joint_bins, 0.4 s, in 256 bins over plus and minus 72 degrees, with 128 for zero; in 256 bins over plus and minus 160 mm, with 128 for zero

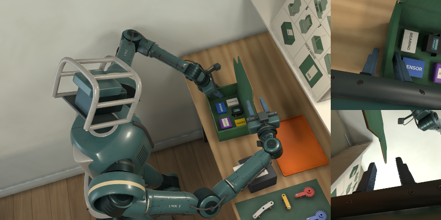R joints 58 0 -42 52 119 -64 101, 558 143 259, -10 99 -1, -99 -10 -2, 40. L joints 28 78 -51 115 45 -54 53, 447 387 41, 50 5 -86, 10 -100 -1, 30. Torso joints 400. Base. Camera 352 -807 1591, -8 59 -80, 98 -8 -16

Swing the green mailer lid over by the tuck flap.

129 126 128 126 128 129 127 94 128 128 128 128 128 128 128 27 128 128 128 128
